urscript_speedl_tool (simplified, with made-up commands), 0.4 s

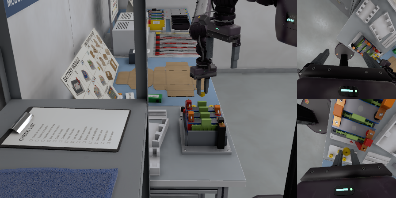R 234 667 1500, 0 100 0, -93 -1 -36, 25. L 235 390 1136, 0 100 0, -51 0 86, 110. Base. Camera 829, -1 42 91, 100 2 0

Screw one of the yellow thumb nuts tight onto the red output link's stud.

right: speedl(in_tool([0.086, 0.186, -0.023, -0.01, 0.00, -0.94]), a=5)
right: rq_move(220)
left: speedl(in_tool([0.002, 0.000, 0.001, 0.00, 0.00, 0.00]), a=5)
left: rq_move(0)
set_base([0.000, 0.000, 0.000])
